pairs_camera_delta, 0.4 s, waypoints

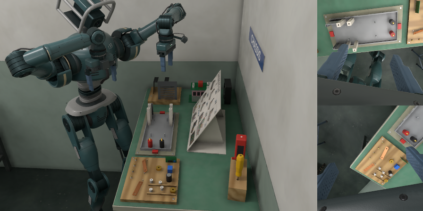R -239 -98 1349, 5 86 51, 72 -39 58, 110. L 40 -188 1487, 4 87 49, -43 46 -77, 69. Base. Camera 995, -4 -86 -51

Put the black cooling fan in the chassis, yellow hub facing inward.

R: position x=+0 y=+0 z=+0 | L: position x=+93 y=-24 z=+83 rotation rx=-1.8 ry=-24.2 rz=-14.3 grip=-3 | base forward=+0 left=+0 turn_left=+0.0
